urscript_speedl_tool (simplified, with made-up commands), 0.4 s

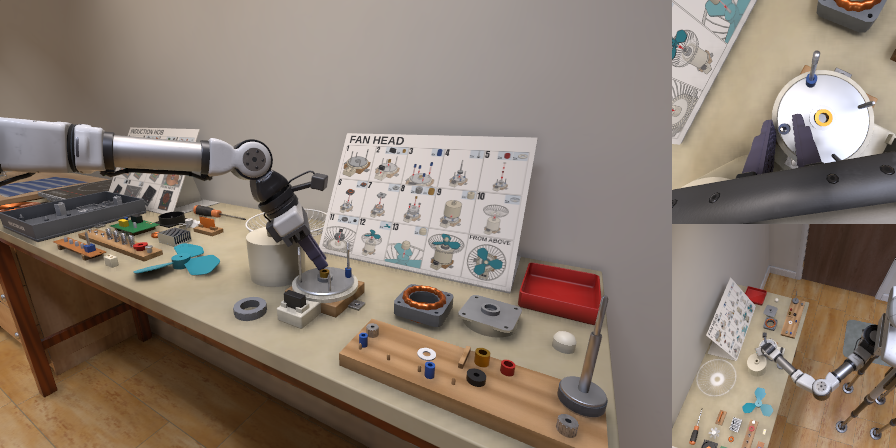R -38 284 635, 49 87 7, 13 1 -99, 21. Base. Camera 1140, -1 32 95, 100 3 0

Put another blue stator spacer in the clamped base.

speedl(in_tool([0.053, 0.038, -0.082, 0.05, 0.00, -0.09]), a=5)
rq_move(207)
set_base([0.000, 0.000, 0.000])
